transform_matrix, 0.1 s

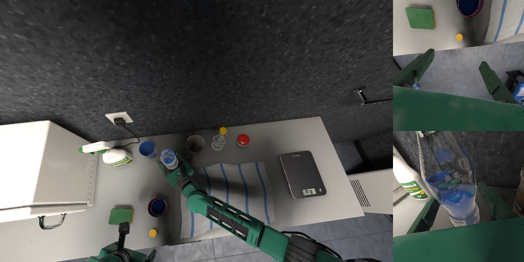R 478 38 89, 95 26 -17, 26 -96 0, 84. L 185 217 217, 0 0 -100, -59 -81 0, 104. Base. Head -22 68. Camera 253 -21 864, 35 -14 -93, -37 -93 0
right matrix: 0.169 0.265 0.949 0.478 0.044 -0.964 0.261 0.038 0.985 -0.002 -0.175 0.089; gripper: 0.084
left matrix: 0.809 -0.587 0.004 0.185 -0.587 -0.809 -0.001 0.217 0.004 -0.001 -1.000 0.217; gripper: 0.104
base: 0.000 0.000 0.000
head: -0.382 1.186

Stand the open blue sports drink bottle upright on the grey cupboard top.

right matrix: 0.170 0.265 0.949 0.446 0.045 -0.964 0.261 0.029 0.984 -0.001 -0.176 0.094
left matrix: 0.809 -0.587 0.004 0.184 -0.587 -0.809 -0.002 0.216 0.004 -0.001 -1.000 0.217
